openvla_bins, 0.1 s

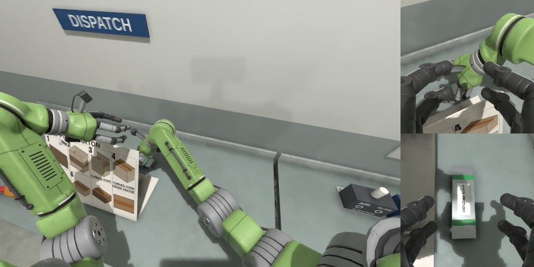R -272 82 741, -56 34 75, 33 -74 58, 78, tips 18 -47 147, 18 48 147, -18 47 147, -18 -47 147. L -261 -16 517, 48 6 87, 76 47 -45, 36, tips 18 26 146, 18 -26 147, -18 -26 147, -18 27 147. Base. Camera 694, 0 -70 -72

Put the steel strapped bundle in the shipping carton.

129 137 137 119 139 120 143 128 128 128 128 128 128 128 128 128 128 129 128 128 128 128 128 128 128 73 128 128 128 128 128 128 128 128 128 128 128 128 128 128 128
